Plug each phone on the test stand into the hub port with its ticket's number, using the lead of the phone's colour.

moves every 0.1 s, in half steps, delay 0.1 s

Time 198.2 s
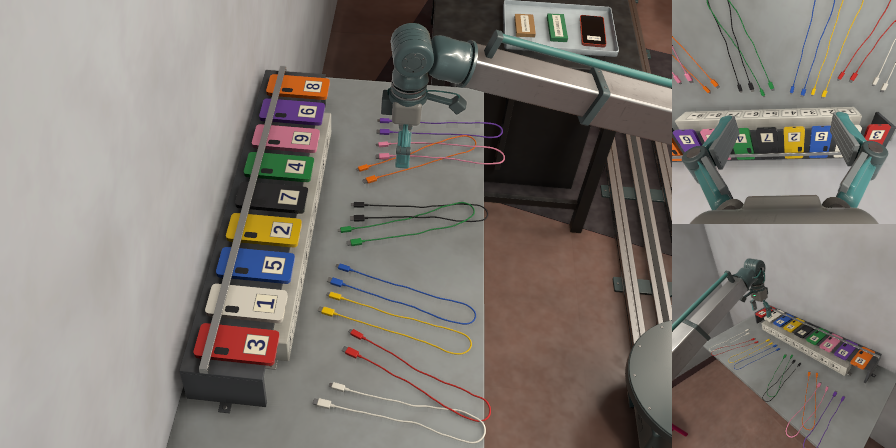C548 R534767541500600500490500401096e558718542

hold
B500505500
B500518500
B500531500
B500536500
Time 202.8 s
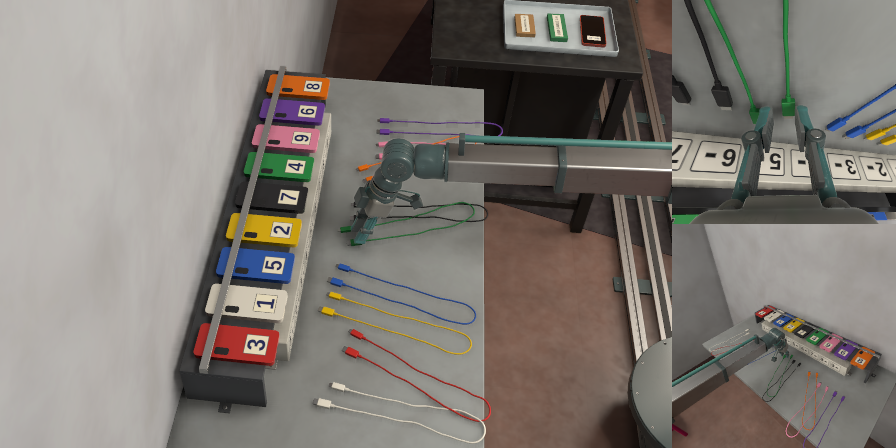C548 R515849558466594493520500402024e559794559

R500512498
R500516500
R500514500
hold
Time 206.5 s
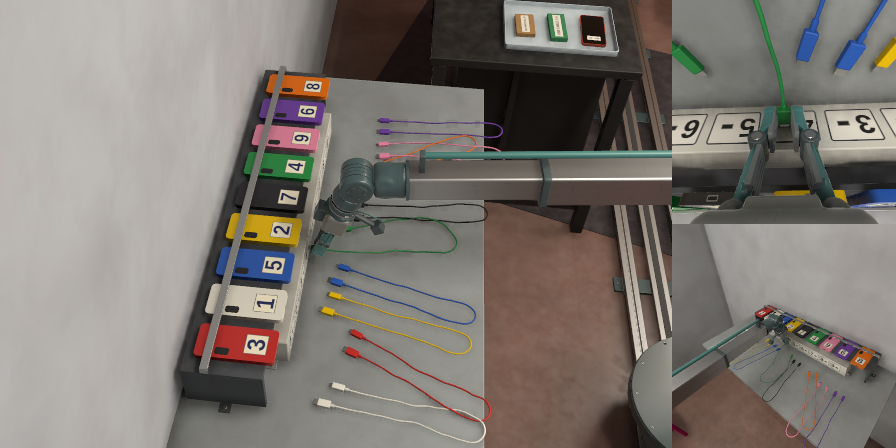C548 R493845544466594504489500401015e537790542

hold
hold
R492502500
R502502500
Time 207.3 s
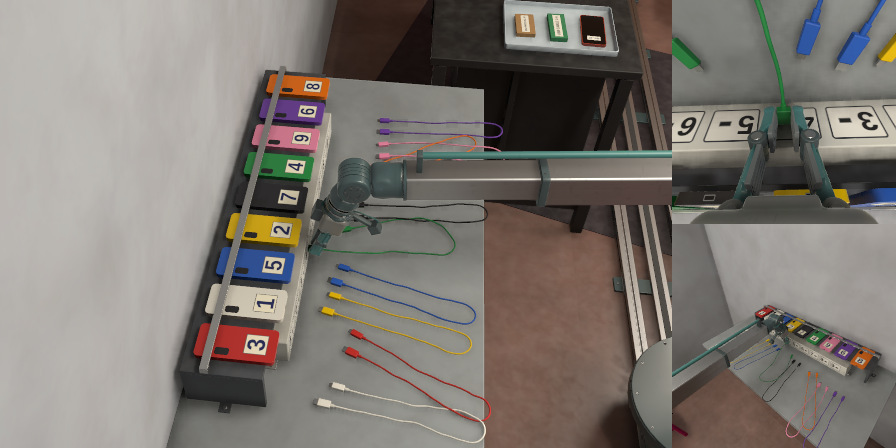C548 R491845545465594504489500401015e536790542

hold
hold
hold
R500500500
hold
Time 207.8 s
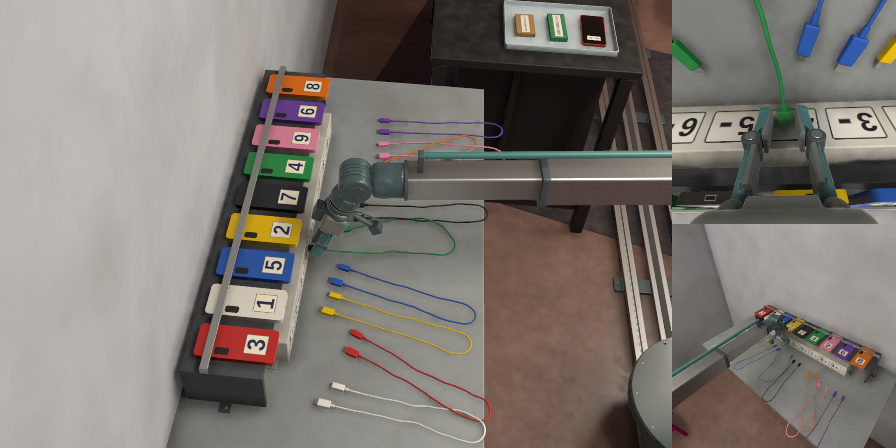C548 R492845545465594504489500401025e536790542

R506490498
R518476495500502498500
R531468479500510498500
R540472456500522500500
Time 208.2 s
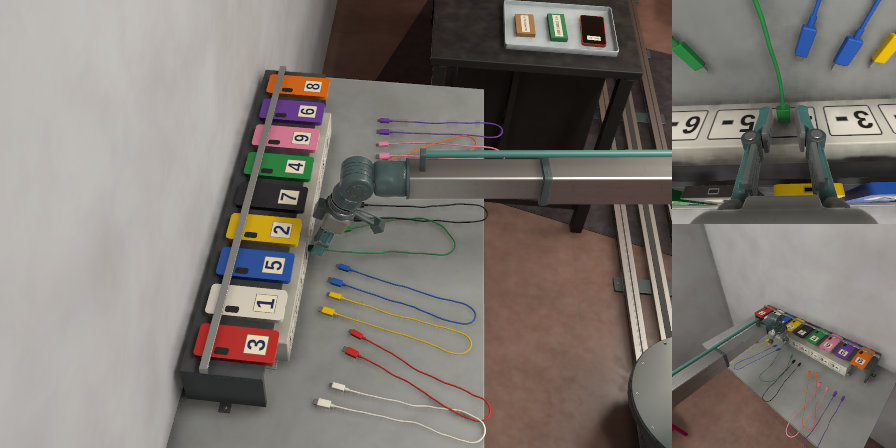C548 R493842544466594504489500401025e537789542

R545484436500532500500
R545494424500538500500
R539502428500534500500
R531512439500522500500
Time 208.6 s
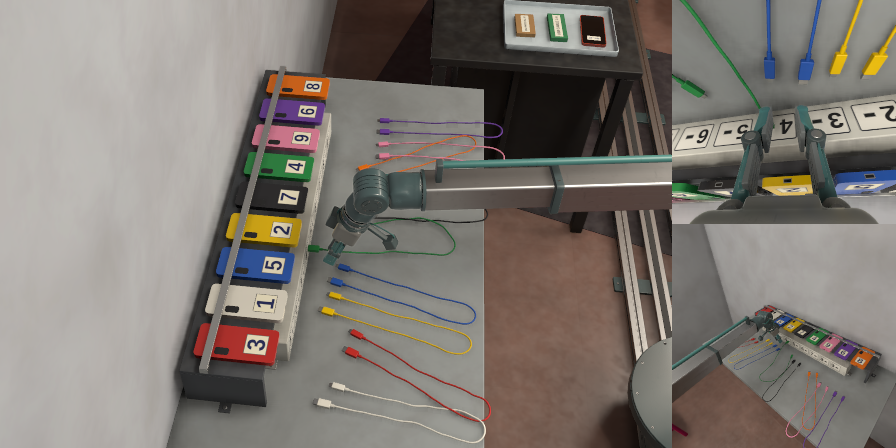C548 R501840533467594510470500405025e544786530

R520516457
R511512479500504500500
hold
hold
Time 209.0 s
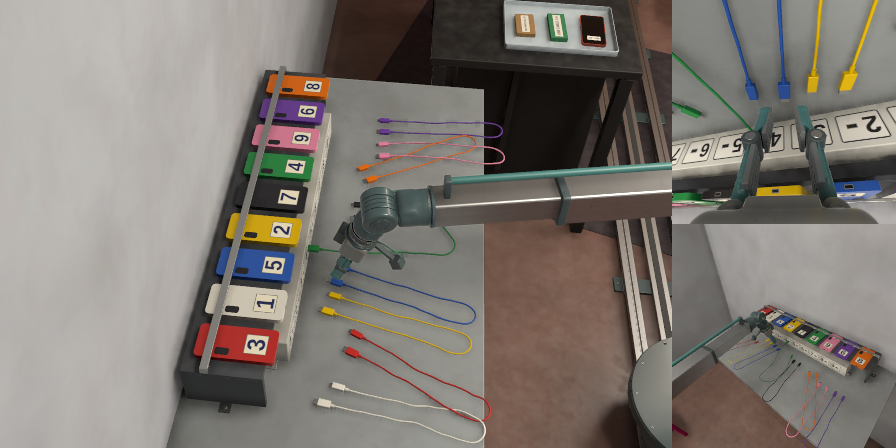C548 R504842526468594513463500407025e548787521

hold
R498522500
R496544500
R496556500
R496550500
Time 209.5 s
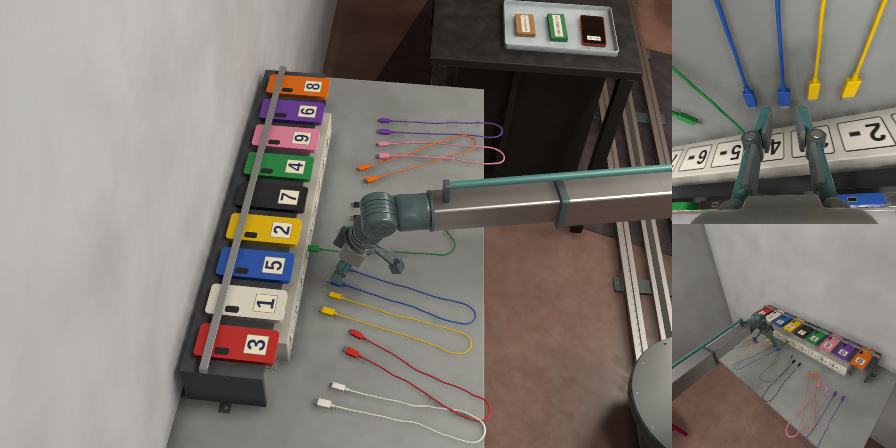C548 R504846526468594513463500407025e547790521

R498534500
R500520500
hold
R500502500
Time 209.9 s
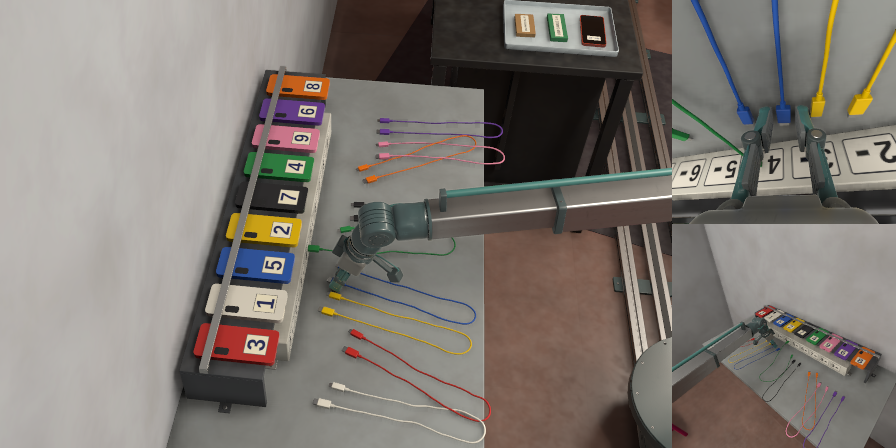C548 R504852526468594513463500407025e547797521

R500500500500500500475
hold
hold
hold
hold
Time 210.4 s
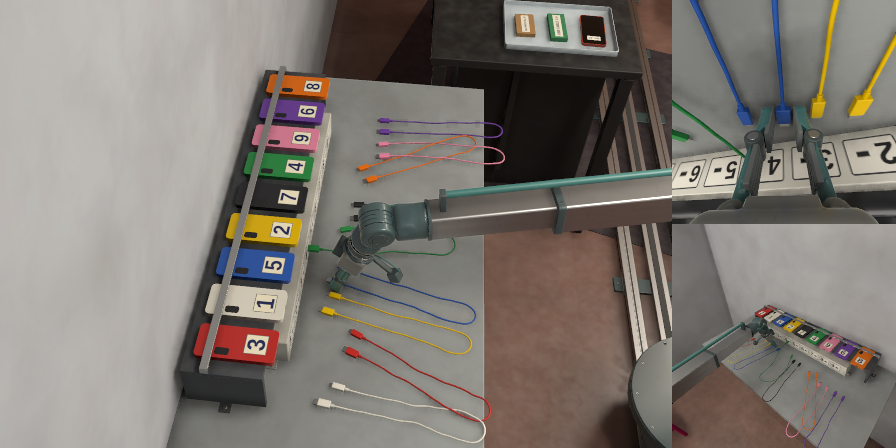C548 R504852526468594513463500407016e547797521

hold
hold
hold
R498476506500498500500
R499454512500496500500
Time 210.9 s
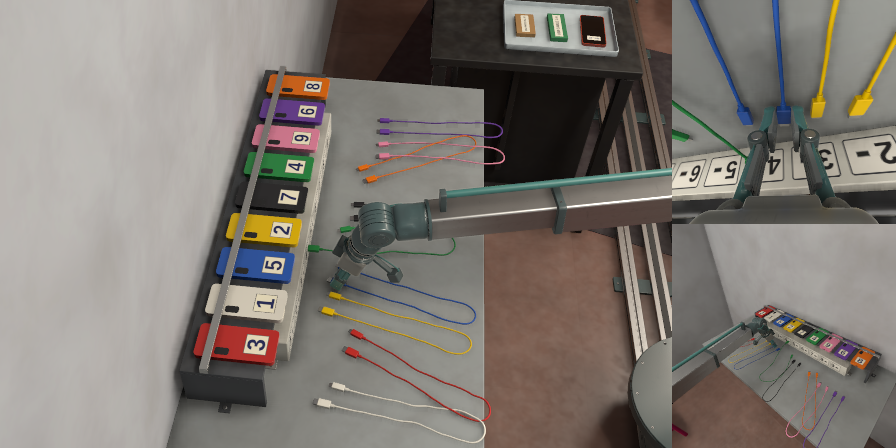C548 R504852526468594513463500407015e547797521

R495440528500494500500
R494444544500490500500
R489456565500484500500
R486468583500480500500
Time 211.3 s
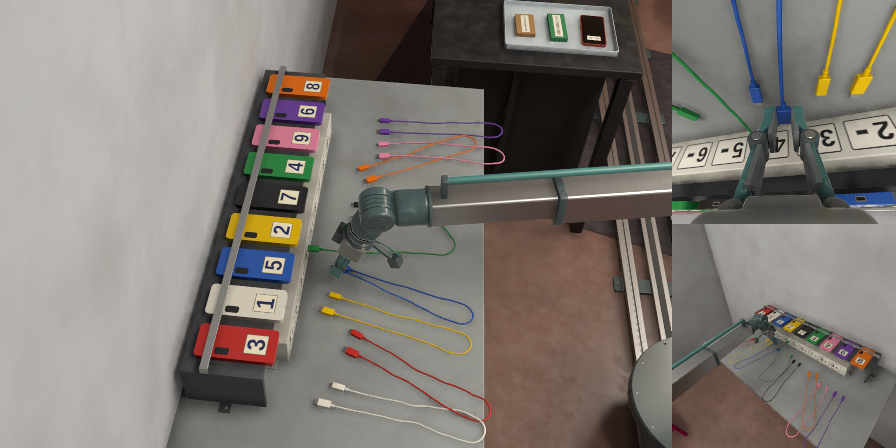C548 R503844530468594512466500406015e547789525

R482482597500476500500
R481494607500474500500
R481506609500476500500
R483516603500480500500
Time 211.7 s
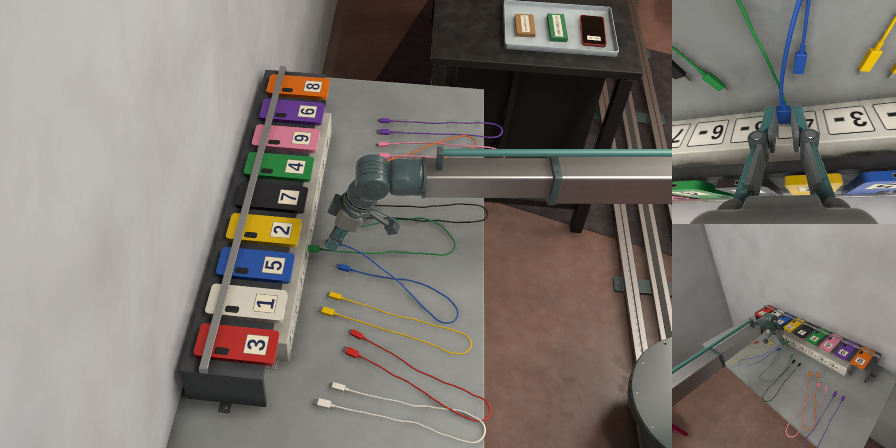C548 R500839546466594507480500402015e544785542

R486526579500486500500
R490530552
R495524524
hold
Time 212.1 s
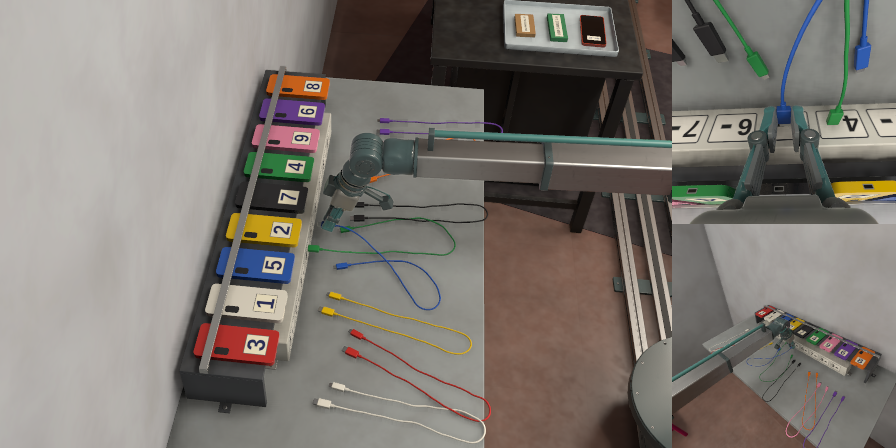C548 R498843561466594503490500401015e542789557

R500504502
hold
hold
R494500500
R488500501
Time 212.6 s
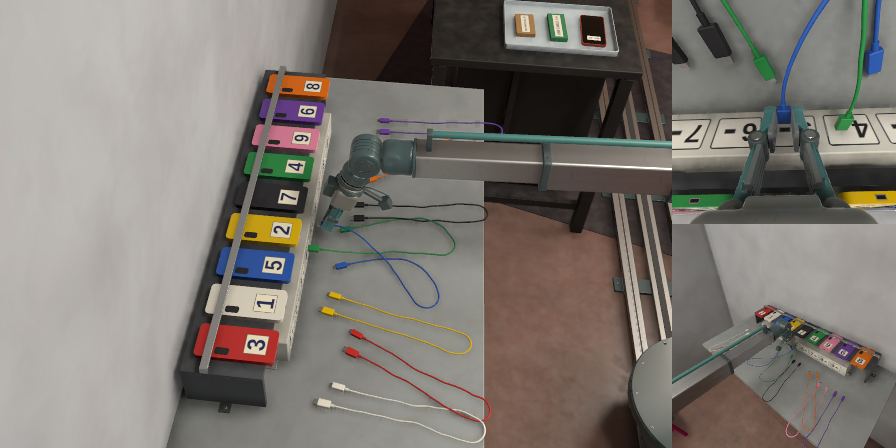C548 R497845563466594504489500401015e542790558

R484500503
R484500503
R482500503
R478500501
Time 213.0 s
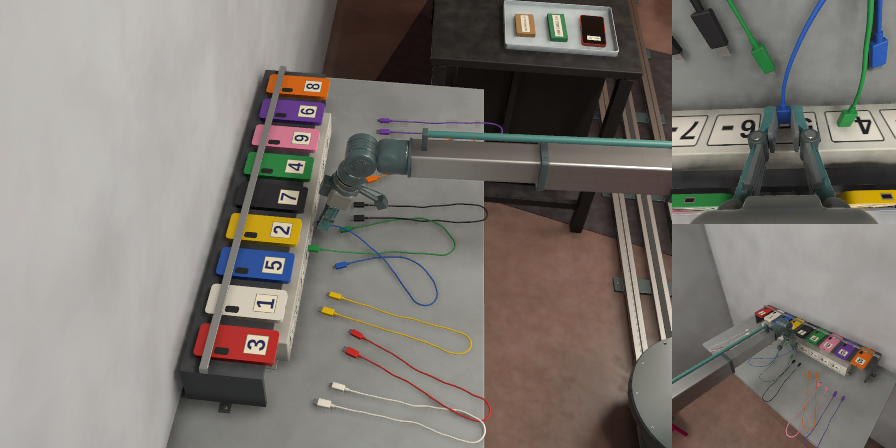C548 R495845563466594504489500401015e539790558

R474500501
R470500503
R472500503
R478500503
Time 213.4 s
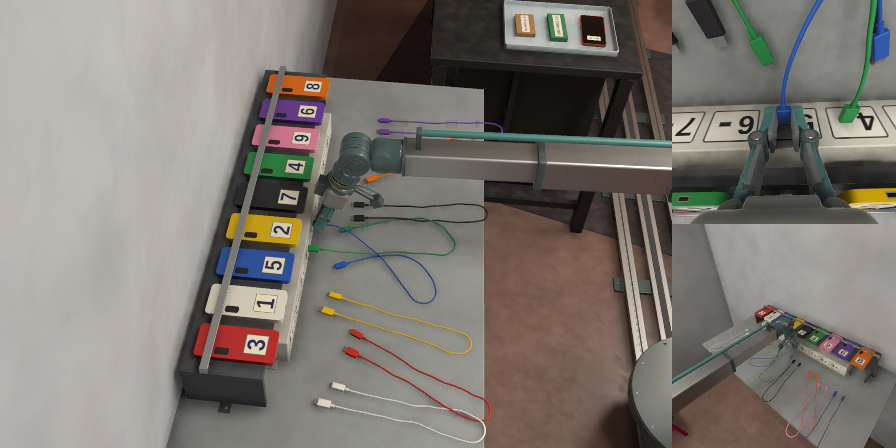C548 R493845563468595504489500401015e536790559

R492502500
R502502500
R504500500
R504500500
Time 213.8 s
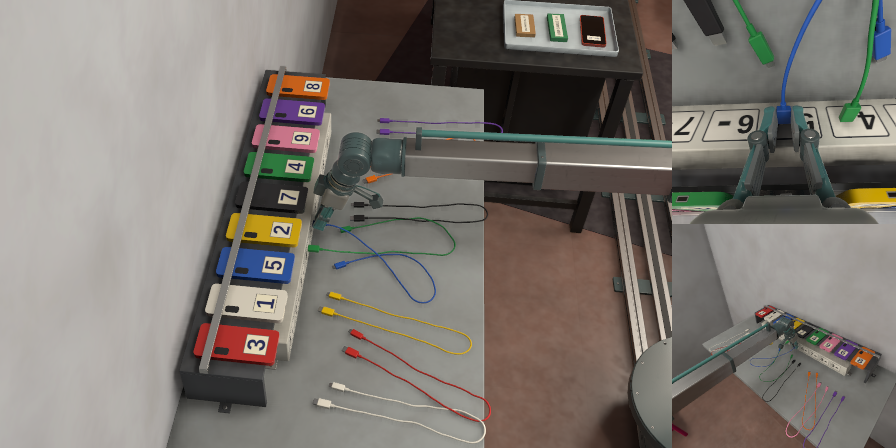C548 R493845563466594504489500401015e536790559

R504500500
hold
hold
R504500500500500500510
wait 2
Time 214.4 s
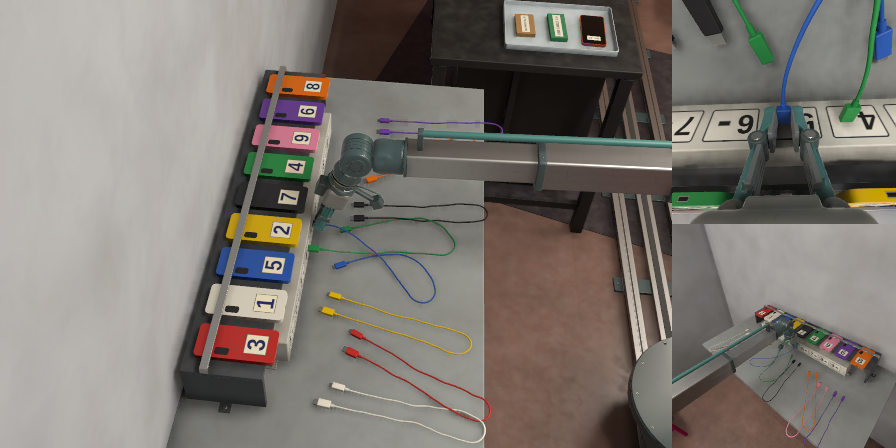C548 R493845563465594504490500401015e537790559

hold
hold
hold
R506492500
R516478499
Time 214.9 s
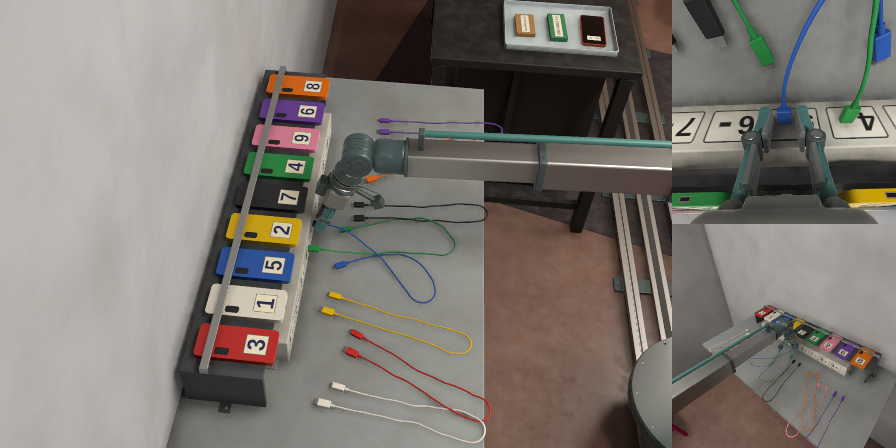C548 R493845563466594504490500401025e538790559

R535470512500498500500
R552472534500496500500
R567482557500492500500
R573490573500490500500
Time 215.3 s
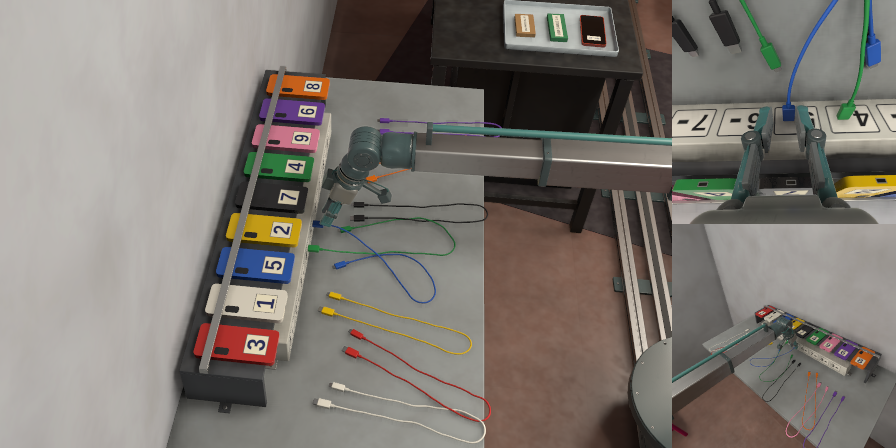C548 R498841565465594503491500400025e543787561

R576496581500488500500
R574500581500490498500
R563506573500492498500
R549510558
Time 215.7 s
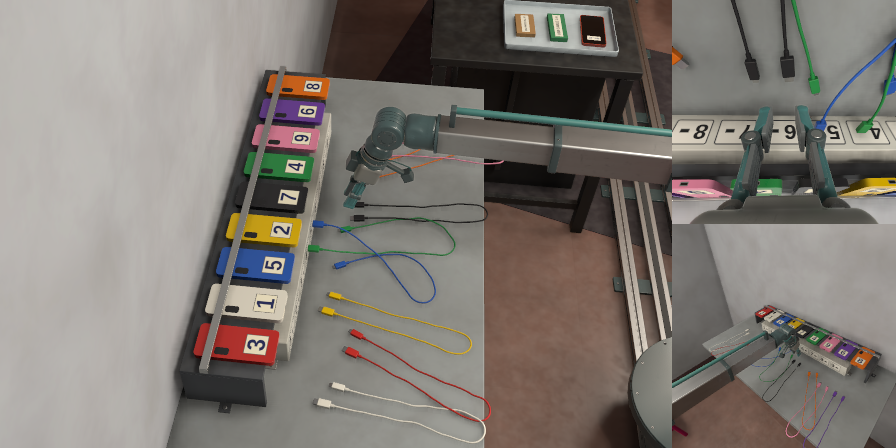C548 R511839578465594501497500400025e555786573

R532512537500498500500
hold
R506504506
hold
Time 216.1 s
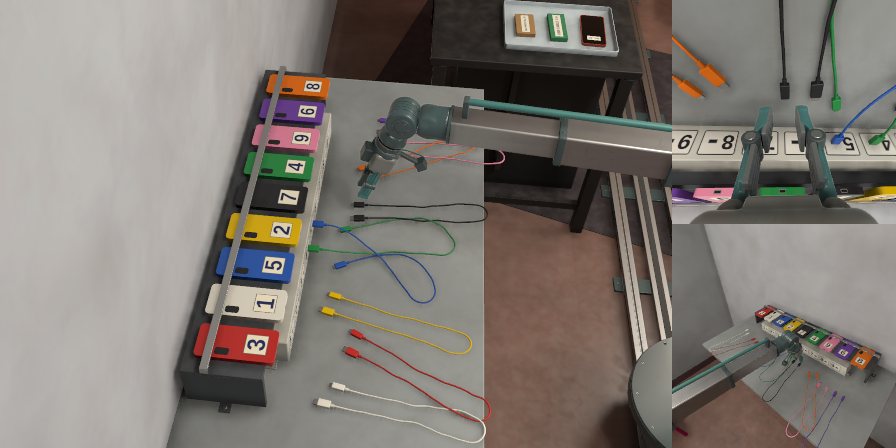C548 R518841586466594500499500400025e562787581

R500500500
hold
R496512498
R492534496
R490552496
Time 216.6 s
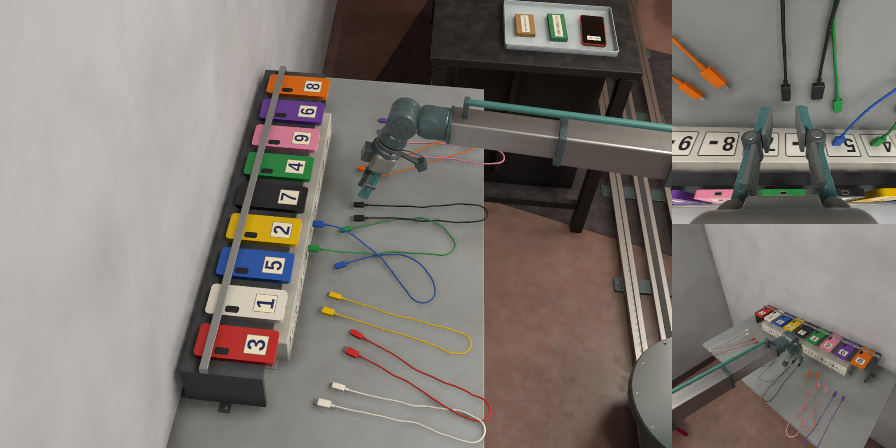C548 R518842586466594500499500400025e562787581

R492556496
R496544498
R498528498
R500514500
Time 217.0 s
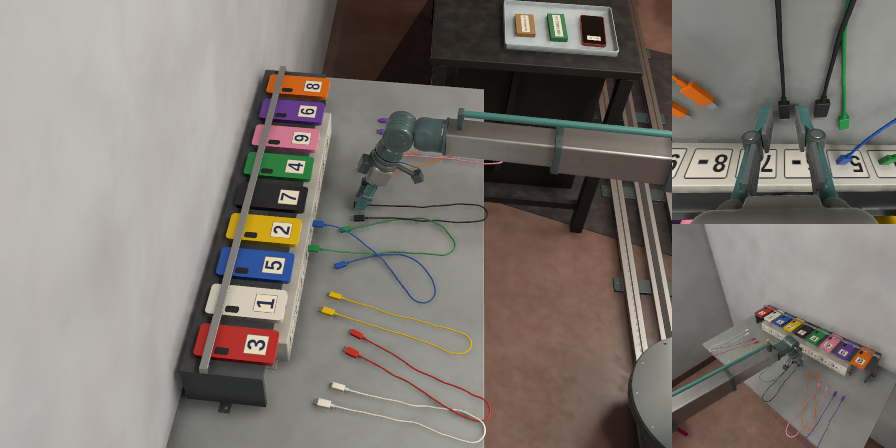C548 R517851586466594500499500400025e560795580

hold
hold
R500500500500500500475
hold
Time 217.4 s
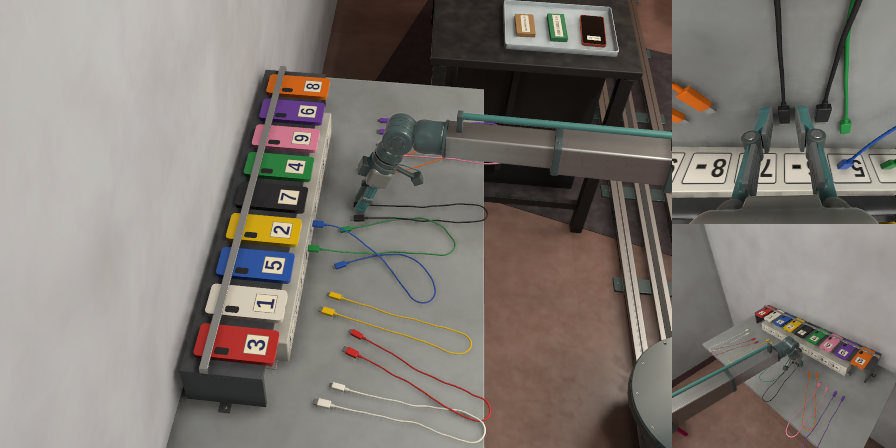C548 R517852586466594500499500400025e560797580

hold
hold
hold
hold
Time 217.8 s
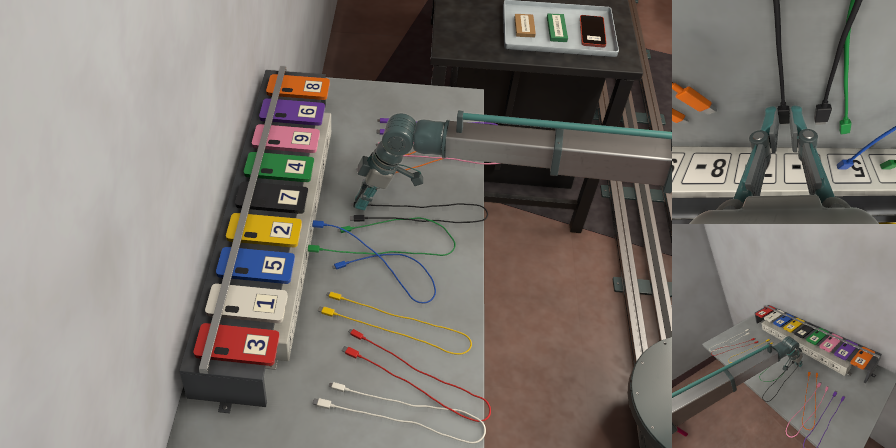C548 R517852586466594500499500400012e560797580

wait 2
R500468500
R498436500500502500500
R496408494500504500500
R489404488500506500500
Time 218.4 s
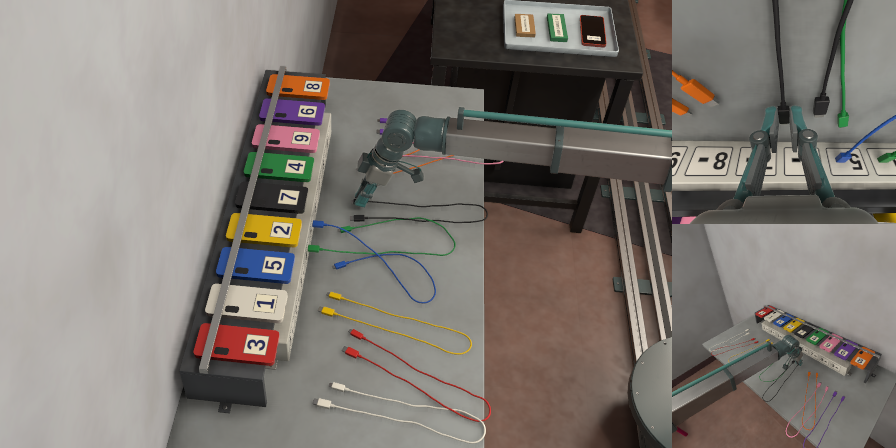C548 R516848586466594500499500400012e560793580

R477410477500506500500
R464424466500506500500
R452440452500506500500
R439456439500506500500
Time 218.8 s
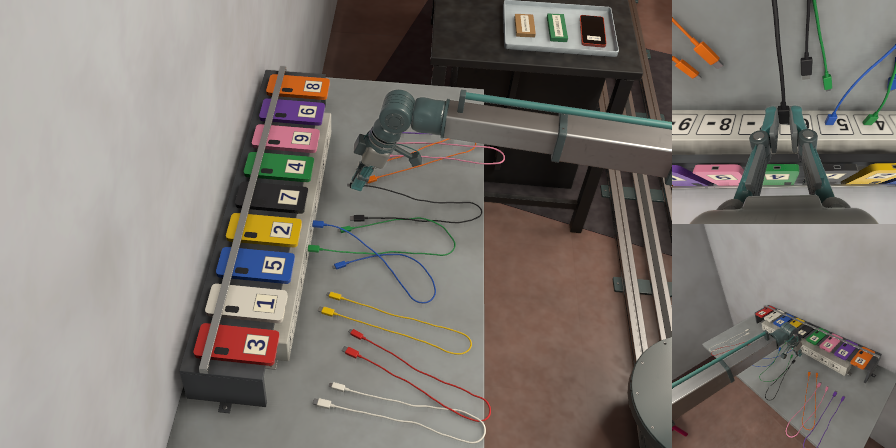C548 R513832582466594502495500400012e557779576

R429474427500508500500
R420488422500508500500
R429496427
R443498443
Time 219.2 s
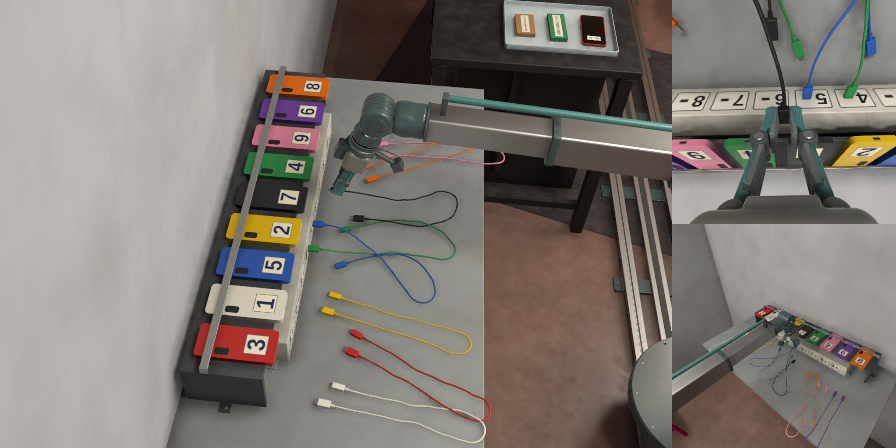C548 R501826570466594503491500400012e545773565

R468500467
R485500485
hold
hold
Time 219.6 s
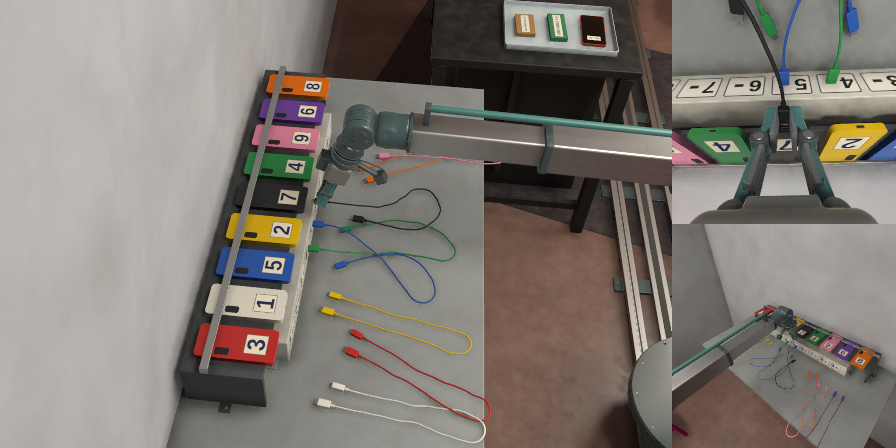C548 R494826563466594504490500401012e538773558

hold
R494500502
R488500503
R484500503
R484500501
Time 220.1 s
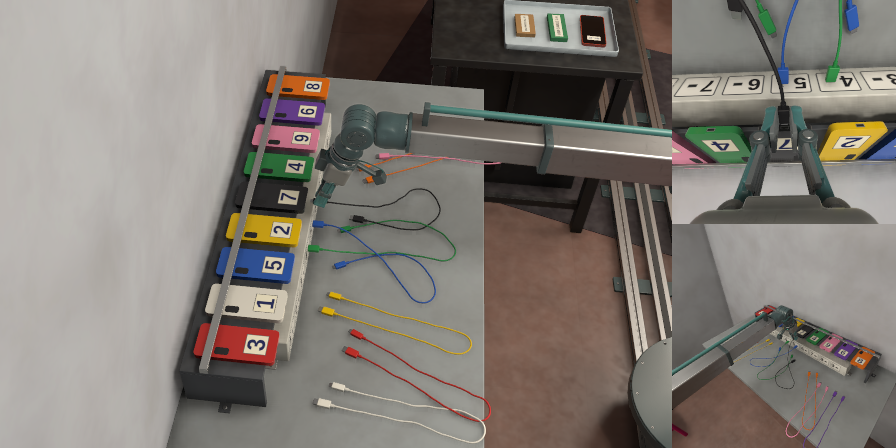C548 R493826563466594504490500401012e537773559

R482500501
R480500501
R476500503
R472500503
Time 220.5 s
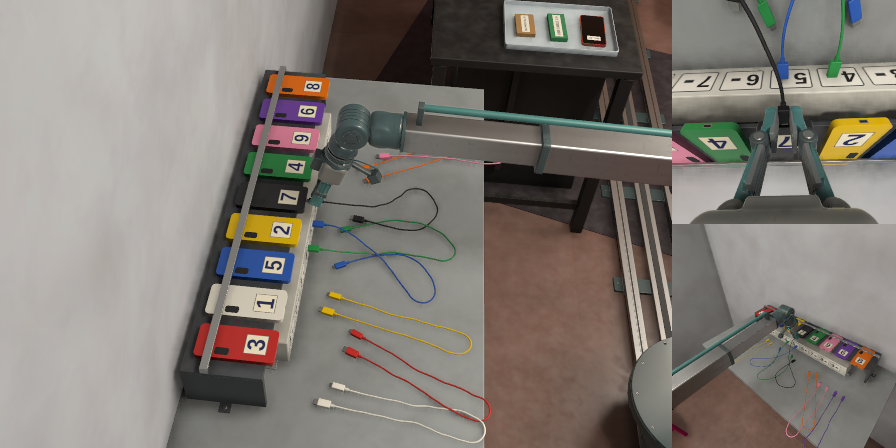C548 R491826563467594504490500401012e534773559

R472500503500500504500
R482500503
R492500500
R502500500
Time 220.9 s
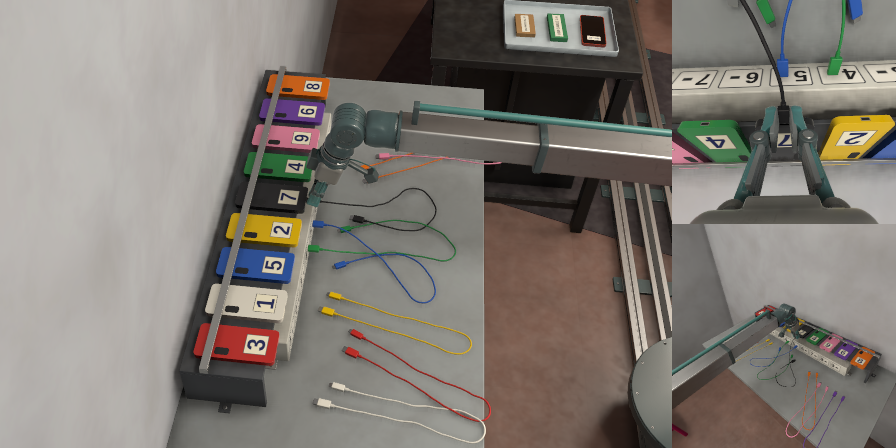C548 R490826563468595503490500401012e532773559

R504500500
hold
hold
R504500500500500500513
